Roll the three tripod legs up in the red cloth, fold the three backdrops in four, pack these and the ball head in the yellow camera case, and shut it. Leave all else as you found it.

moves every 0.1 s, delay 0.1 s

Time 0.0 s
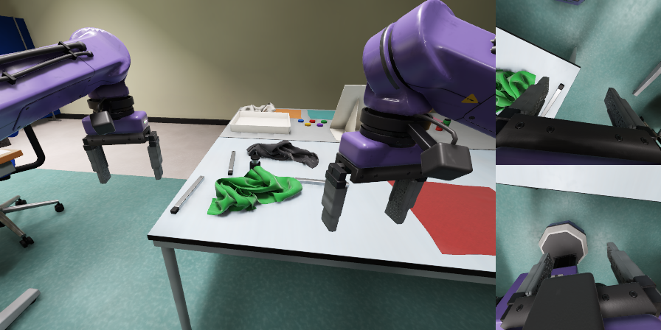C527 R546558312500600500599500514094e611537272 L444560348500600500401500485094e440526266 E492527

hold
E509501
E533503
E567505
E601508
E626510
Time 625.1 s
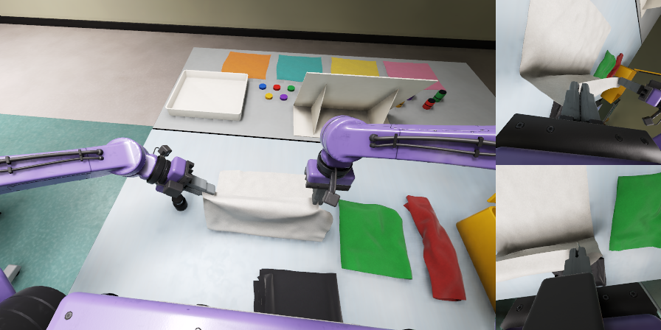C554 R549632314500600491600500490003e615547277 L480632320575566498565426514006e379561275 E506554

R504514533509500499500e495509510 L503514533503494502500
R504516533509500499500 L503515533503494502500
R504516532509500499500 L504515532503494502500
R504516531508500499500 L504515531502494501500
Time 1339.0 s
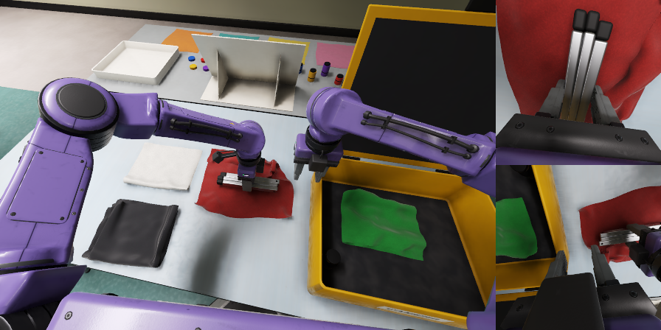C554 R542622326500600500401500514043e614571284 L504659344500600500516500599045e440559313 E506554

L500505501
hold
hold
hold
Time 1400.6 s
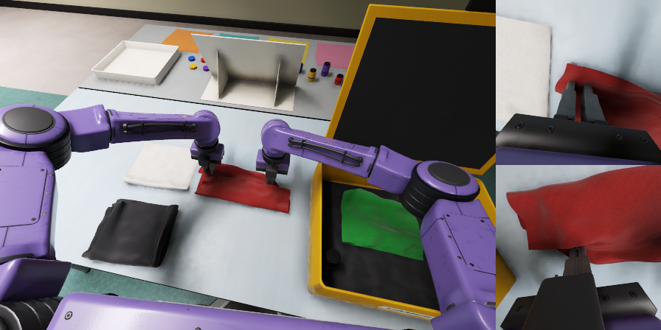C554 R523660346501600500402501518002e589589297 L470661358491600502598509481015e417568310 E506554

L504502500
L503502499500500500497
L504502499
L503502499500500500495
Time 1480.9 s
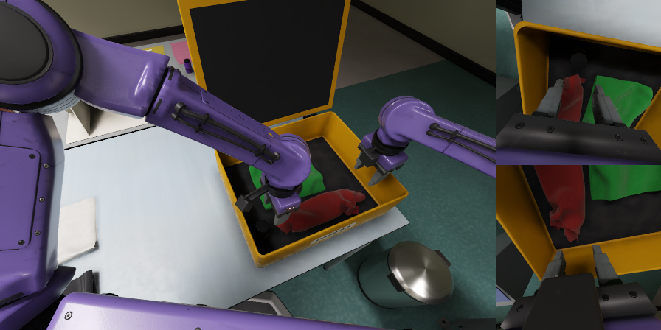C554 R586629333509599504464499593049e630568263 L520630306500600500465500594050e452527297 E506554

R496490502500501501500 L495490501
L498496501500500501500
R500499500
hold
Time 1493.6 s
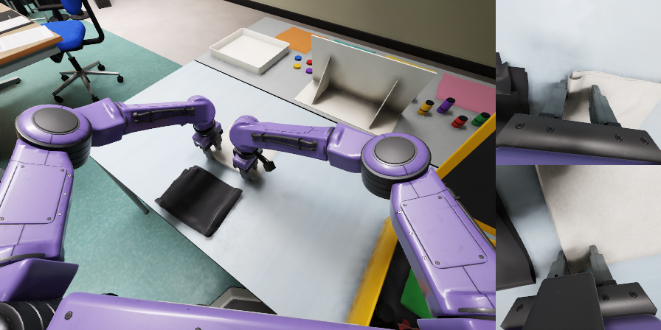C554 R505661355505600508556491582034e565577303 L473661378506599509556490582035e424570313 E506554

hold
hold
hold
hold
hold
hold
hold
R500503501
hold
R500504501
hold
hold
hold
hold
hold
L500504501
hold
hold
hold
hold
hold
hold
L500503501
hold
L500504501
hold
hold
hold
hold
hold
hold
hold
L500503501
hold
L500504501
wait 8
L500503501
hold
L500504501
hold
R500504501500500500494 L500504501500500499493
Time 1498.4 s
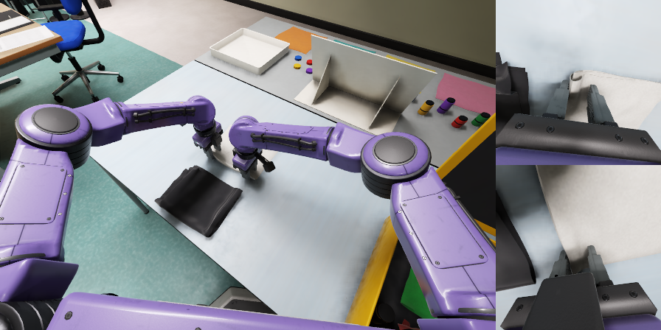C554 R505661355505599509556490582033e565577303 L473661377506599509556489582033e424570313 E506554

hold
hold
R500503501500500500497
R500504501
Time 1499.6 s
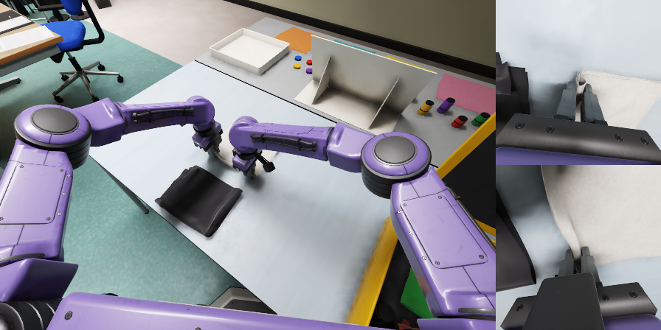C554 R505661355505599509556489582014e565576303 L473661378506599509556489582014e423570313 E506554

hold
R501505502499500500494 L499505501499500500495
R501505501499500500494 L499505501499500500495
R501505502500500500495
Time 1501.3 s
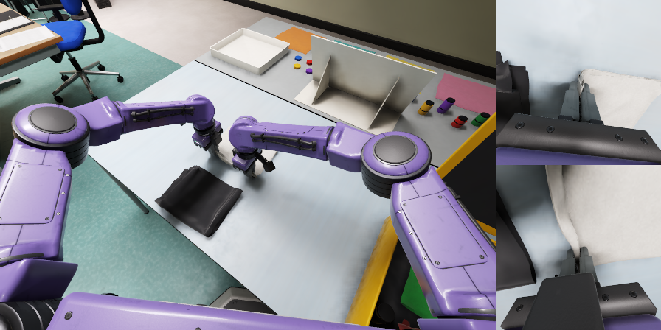C554 R505660355505599509556490582010e565576303 L473660378507599509556489582007e423570313 E506554

R501490503 L500492502
R501484503 L501487502
R502479502 L501481501
R503476501 L502476501500500501500
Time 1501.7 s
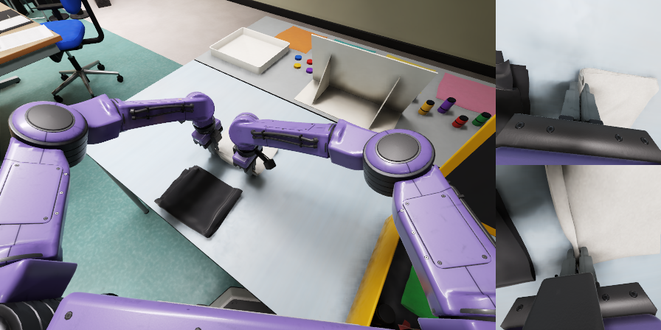C554 R506658355506599508556490582009e565574302 L473657377507599509555489582006e423568312 E506554

R504472501499499501500 L503471501499499501500
R504468502498499501500e509487499 L504467501498499502500
R504463502497499502500 L504462501
R505460502 L505459501498499502500
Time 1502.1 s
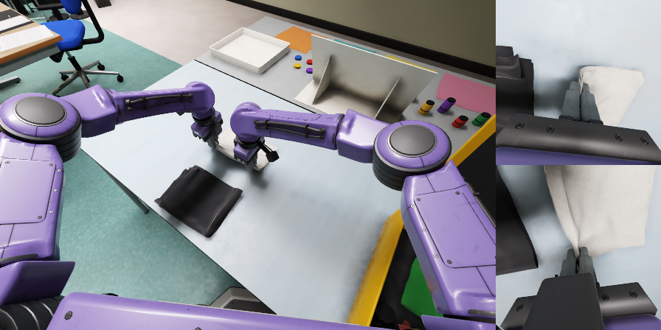C554 R507649356505600508555491583009e567569302 L474649378506600508555490583006e423564311 E506554

R506457501498499501500 L505458499498499501500e503482498
R506456499498499501500 L506457498497499501500e503484497
R507457497498498501500 L506457496497498501500
R507458494497497501500 L506457493498497502500
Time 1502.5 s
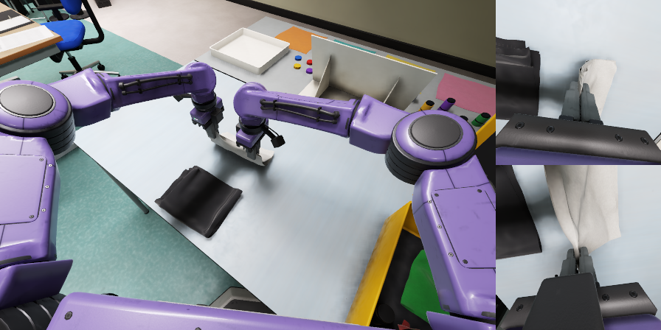C554 R509636357503600506554494584009e570564302 L475636378504600506554493584006e424558311 E506554

R509457490498496501500e515478494 L508456488498496502500
R511455486498496501500e519479493 L509455482498496501500
R514454482498495501500 L511455477498495501500
R516455480497495501500 L512456473498495501500
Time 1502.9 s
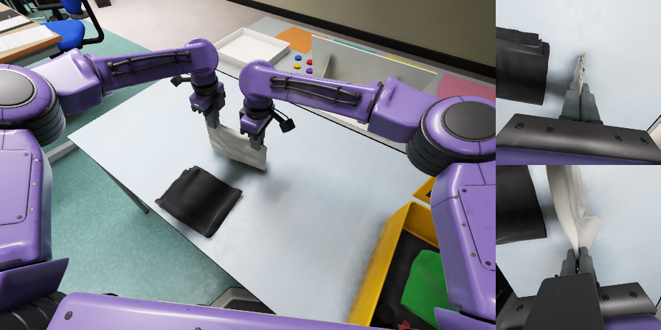C554 R511622354501600504551496586009e575556300 L478622375502600504551496586006e425550308 E506554

R518459478497495501500 L514459470497495501500
R519462477497495501500 L515462468497495501500e499477488
R520468476498494500500 L516467468498494501500
R521472476499493500500 L517472467498493501500
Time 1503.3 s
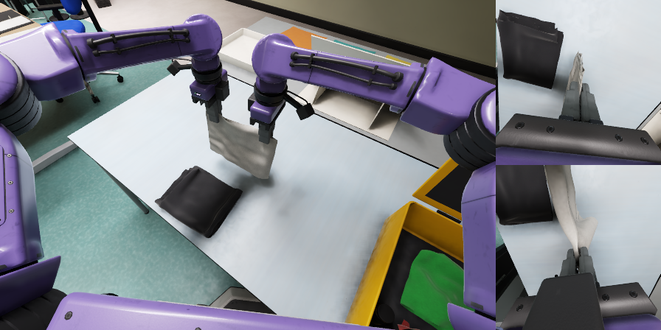C554 R516610348500600502547499588009e583549296 L481609367501600502547497588006e424541304 E506554

R522476475499491500500e528490485 L518476466499491501500
R524478475499490500500e529493485 L519479463499490500500
R526481474499490500500e531495483 L521481461499490500500
R528483473499490500500e531495481 L522483460499490500500
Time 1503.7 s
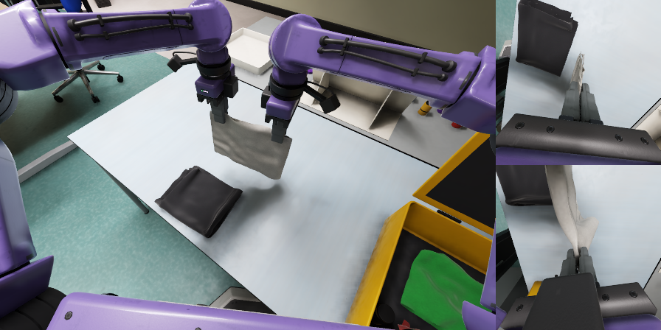C554 R523599339499600500538500592009e593545291 L488599355500600501538499592006e424534300 E506554

R527487473500491500500e530496481 L522487461499491500500
R525490475499492499500e527498482 L521490463500491500500
R519494481499494499500 L516494471
R514497487499495499500 L511496480500495500500
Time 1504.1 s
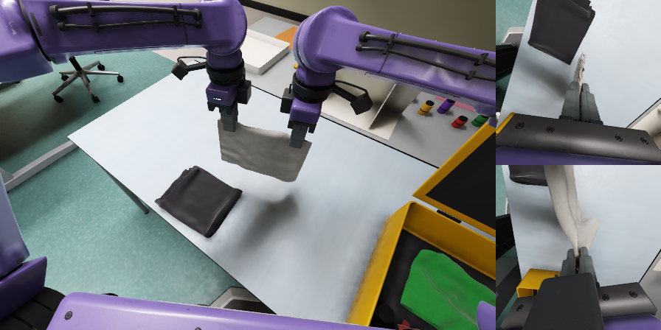C554 R532595331499600500528500596009e603543285 L495594342500600501528499596006e425528296 E506554

R507499493 L506498489
hold
L501500498499500500500
hold
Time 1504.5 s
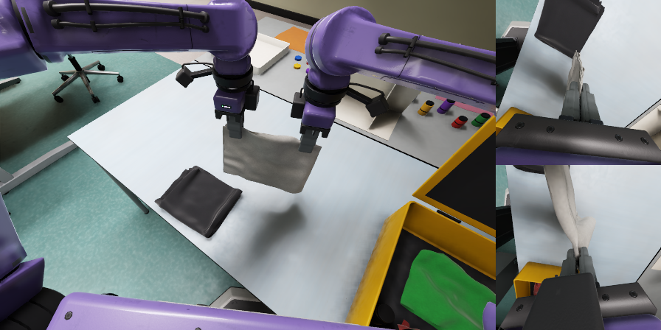C554 R535594327500600500524501597009e606543282 L498593337500600501524499597006e426525294 E506554

hold
hold
hold
hold
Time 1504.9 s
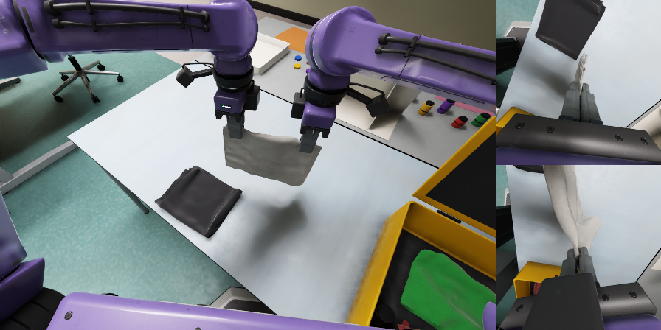C554 R536594327500600499524501597009e606543282 L498593337500600500524500597006e427525294 E506554

hold
B500500495
B500500487
L500500500 B500500475
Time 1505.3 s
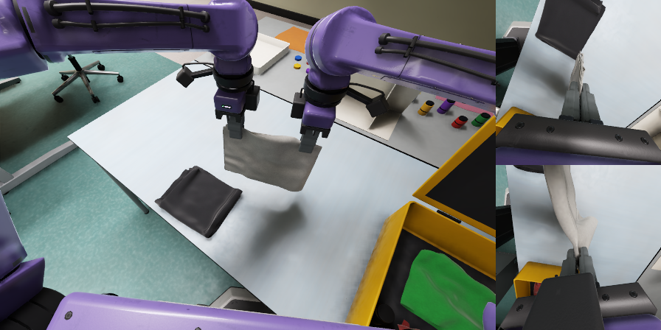C554 R536594327500600499524501597009e606543282 L498593337500600500524500597006e427525294 E506554

R502500500 L501500500 B500500465
L502500500 B500500455
R502500499 B500500446
B500500438
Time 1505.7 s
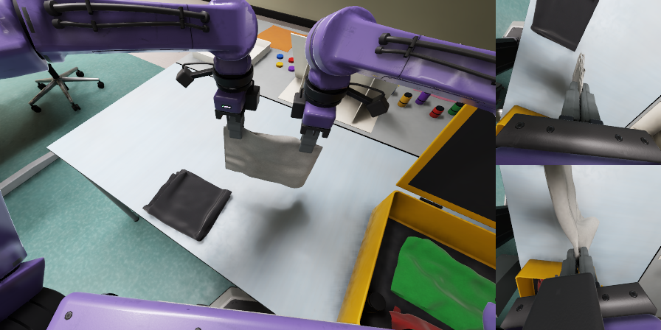C554 R536594327500600499524501597009e606543282 L498593337500600500524500597006e427525294 E506554

B500500431
B500500425
L501500500 B500500420
B500500417
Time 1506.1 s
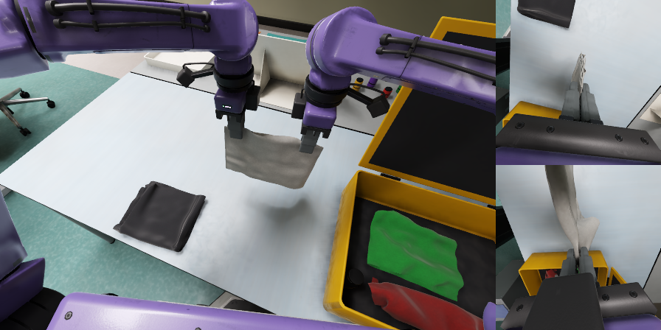C554 R536594327500600499524501597009e606543282 L498593337500600500524500597006e427525294 E506554

R501499499501501500500 B500500415
B500500414
B500500414
R500500500500500500500 B500500416
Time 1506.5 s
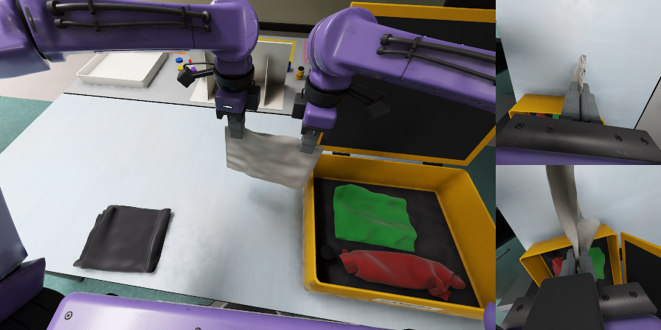C554 R536594327500600500525500597009e607543282 L498594337500600500524500597006e427525294 E506554

R500500500 B500500419
B500500423
B500500429
B500500436
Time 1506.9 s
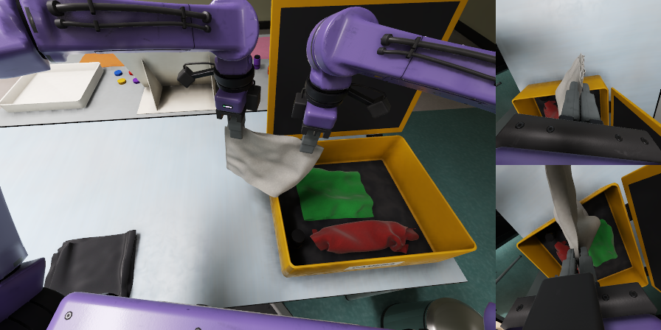C554 R536594327500600500525500597009e606543282 L498594337500600500524500597006e427525294 E506554

B500500444
B500500452
R499500500 B500500462
R498500500 B500500472
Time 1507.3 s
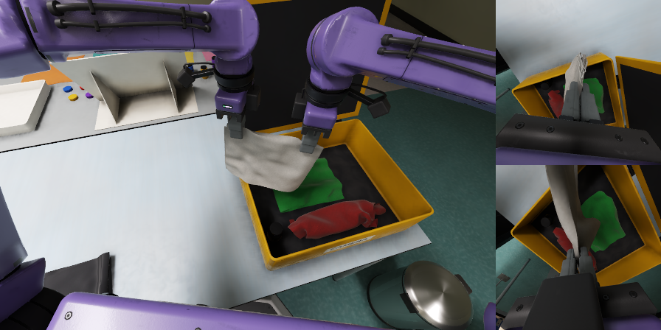C554 R536594327500600500525500597009e606543282 L498594337500600500524500597006e427525294 E506554

L498500499 B500500482
hold
hold
hold
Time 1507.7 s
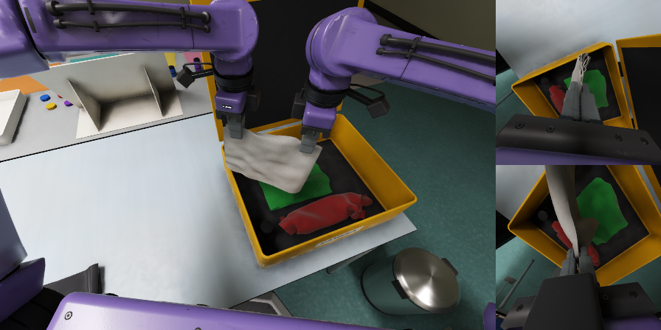C554 R536594327500600500525500597009e606543282 L498594337500600500524500597006e427525294 E506554

L499499500
hold
hold
L500500500
hold
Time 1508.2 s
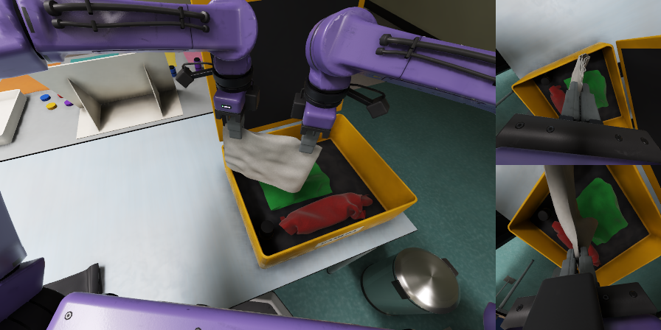C554 R536594327500600500525500597009e606543282 L498593337500600500524500597006e426525294 E506554

hold
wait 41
R502500502500499500500 L502500501500499500500
R504500506500498500500 L504500503500498500500
R508500513500496500500 L507500506500496500500
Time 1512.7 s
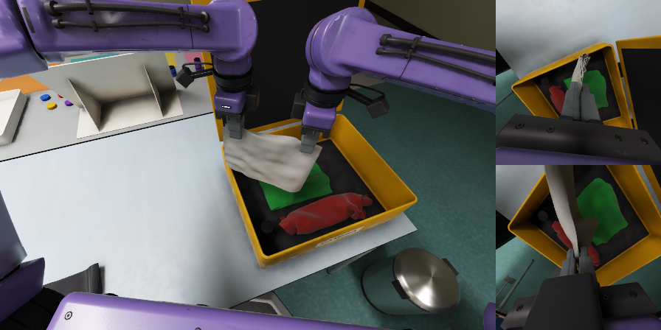C554 R536594327500600500524500597009e606543282 L498593337500600500524500597006e427525294 E506554

R512500519500494500500 L511500510500494500500
R516500526500491500500 L514500514500491500500
R518500530500490500500 L516500516500490500500
R519500532501489500500e498512508 L516500517500489500500
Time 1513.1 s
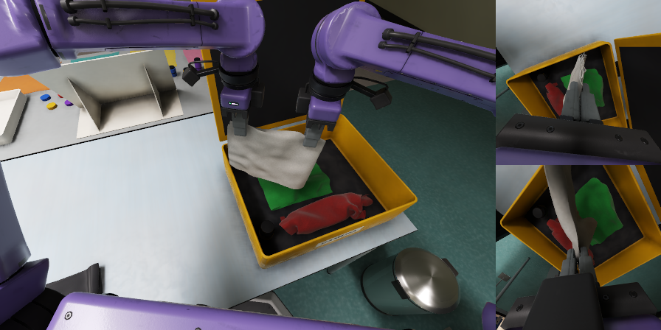C554 R539594333500600499519501598009e606545283 L501594340500600500518500598006e431525295 E506554

R518500532501489500500e496512509 L516500517500489500500
R517500532501489500500e495513510 L515500517501488500500
R515501532500489500500 L514500517501489500500
R514500532500489500500 L514500517501488500500
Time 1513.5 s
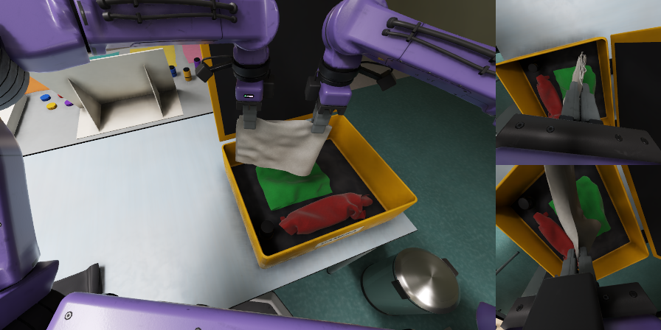C554 R544594342499600499508501600008e605549285 L505594344500600500507500600006e438526297 E506554

R513501532501489500500 L513500517500489500500
R512501532501489500500 L513501516500489500500
R511502532501489500500 L513502517500489499500
R510504534501488499500 L513504517501489500500
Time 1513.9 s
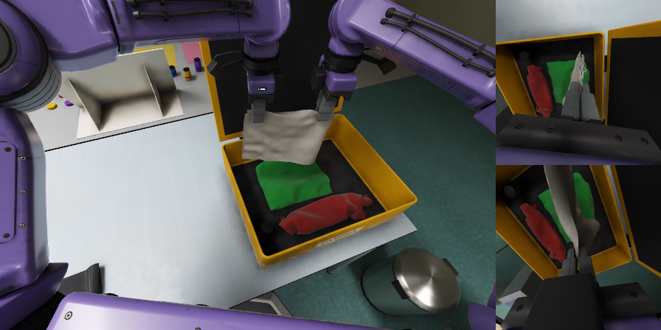C554 R549594353499600499494501600008e602551289 L510594351499600500493500600006e445528299 E506554

R509507535501488499500e478514516 L512507518501489500500
R508510536501489500500 L512511518501489500500
R507514535500489500500 L511514518500489500500
R505516530501489500500 L509516515500488499500
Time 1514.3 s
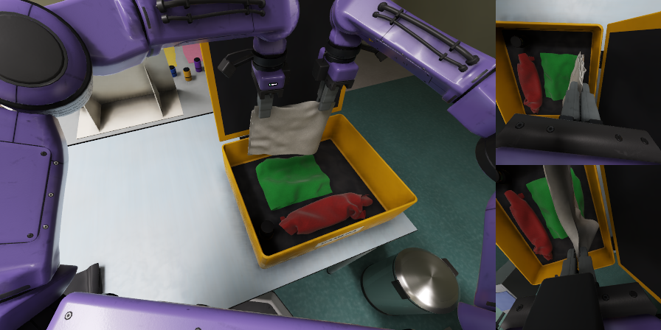C554 R552596363500600499482501598008e595555294 L514595356499600500482499598006e452531301 E506554

R503517523501489500500 L506516512500489500500
R501517516501492500500 L503517508501492500500
R500518510501495500500 L502518505501495500500
R499520506 L501520503
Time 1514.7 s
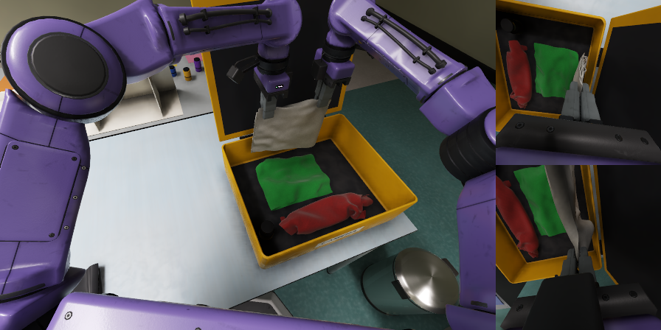C554 R554601373499600499469501595008e588559298 L517601361499600500469500595006e457536302 E506554

R500522504 L500522502500498500500
R499523502500499500500 L500523501e498510506
R500521502 L500521501
R500517501500499500500 L500516500
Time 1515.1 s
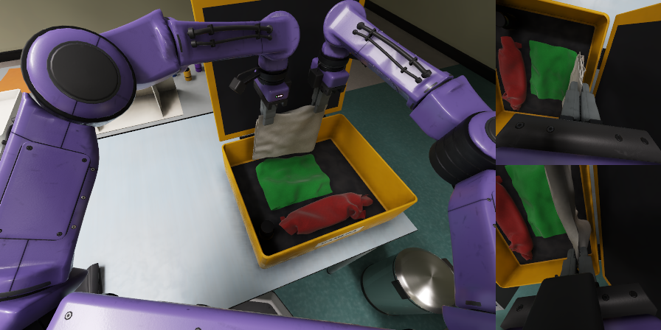C554 R554608375500600500467500594008e587562298 L517608362499600500466500594006e458538304 E506554

R500512500e502509501 L500512500
hold
hold
hold
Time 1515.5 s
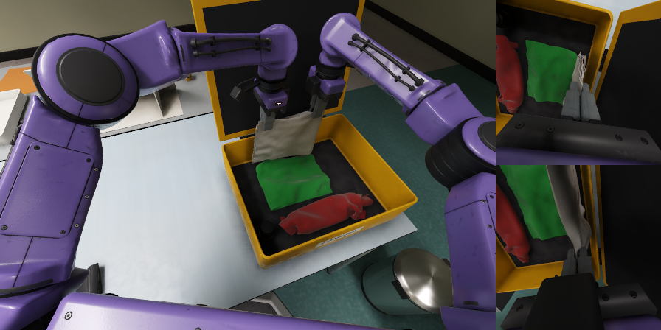C554 R554613375500600499466500594007e587565299 L517613362499600500466500594006e458540305 E506554

L500500500500499500500
hold
hold
hold
hold
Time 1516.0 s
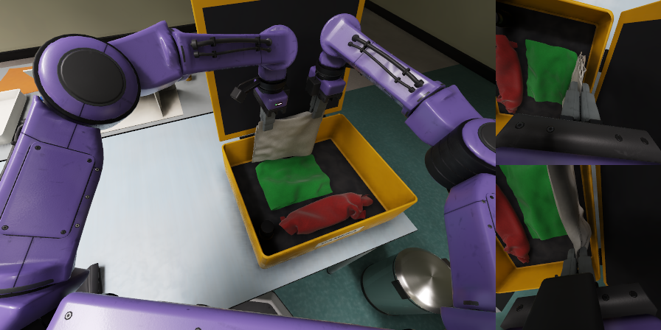C554 R554613375500600500466500594007e588565299 L517613362499600500465500594006e458541305 E506554

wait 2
R500501500 L500501499
R500502499 L500502498
R501506497 L500505496
R501508495 L501508495500500499500
R502512493 L502512493
R503514492 L503514491
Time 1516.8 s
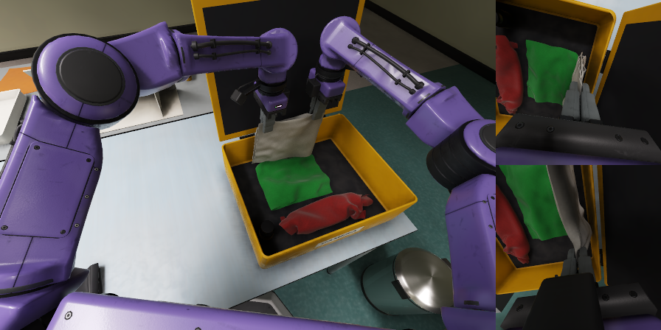C554 R554614374500600500466500594007e589566298 L517614361500600500465500594006e457540305 E506554

R504517490 L504517489
R505518488 L505518488
R505519486 L505519486
R505519485 L505519485
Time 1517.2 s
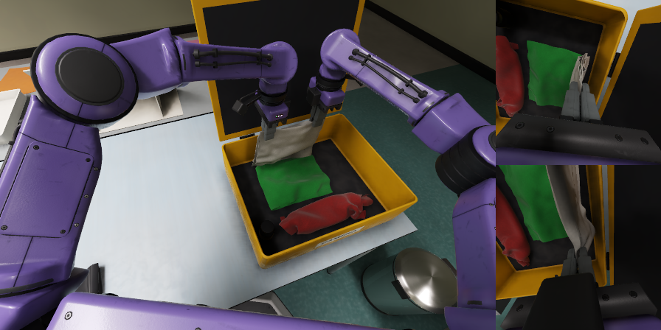C554 R555619372500600500466500594007e593568297 L518618358500600500465500594006e457540305 E506554

R505520485e518512492 L505519485
R506520485e518511491 L505520485
R506521484e517511492 L505520484
R506520484e517510491 L506521483
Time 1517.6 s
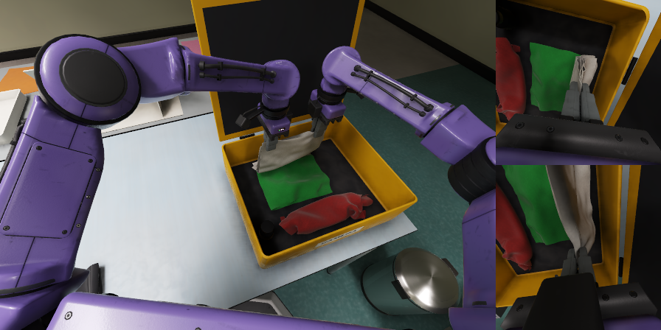C554 R557626367500600500466500594007e599571294 L520626353500600500465500594006e458541305 E506554

R506521483e517509490 L506520483
R506520483 L506521483
R506520483 L506520483
R506520483 L506520482
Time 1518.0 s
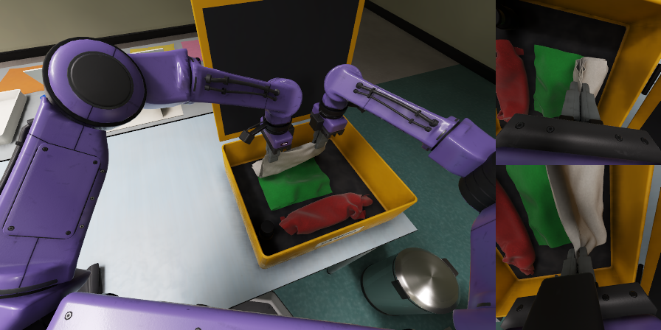C554 R559633362500600500466500594007e605574291 L522632348500600500465500594006e459541305 E506554

R507521482 L507520482
R507521481 L507520482
R507520481 L507520482
R507520482 L506520481
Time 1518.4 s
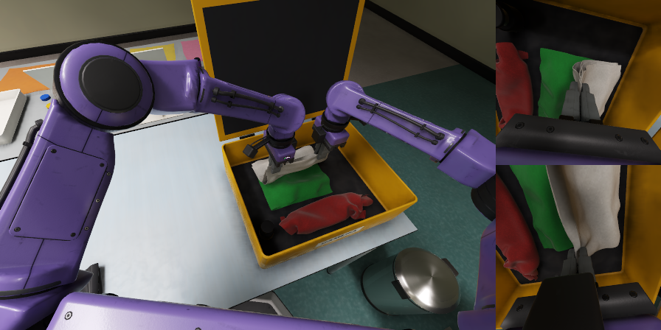C554 R561639356500600500466500594007e609576288 L524639342500600500465500594006e462542305 E506554

R506519483 L506518482e506505501
R506517484e511509490 L506517483
R505515484e512509488 L506515485
R505514485 L505514485
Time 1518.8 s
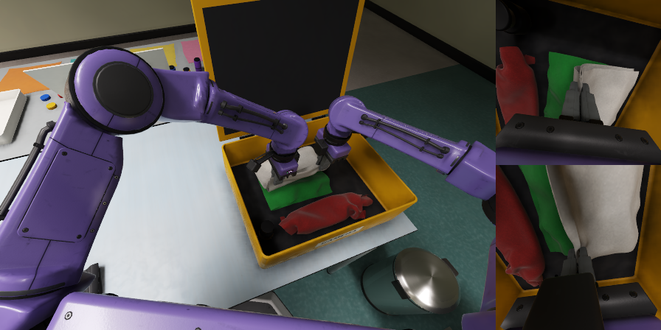C554 R563646350500600500466500594007e613578284 L526645336500600500465500594006e464543305 E506554

R505513486 L505513486
R505512487 L505512486
R504511488 L504511488
R504508490 L503508490
